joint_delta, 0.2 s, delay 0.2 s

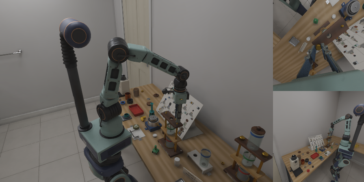R joints 85 12 56 116 -12 58 -163, 354 -221 1073, 0 0 -100, 64 77 0, 24. Torso joints 388. Base. Camera -363 -781 1737, 53 70 -47, 78 -62 -5

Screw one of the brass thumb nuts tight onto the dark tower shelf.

R483522488516476470521490
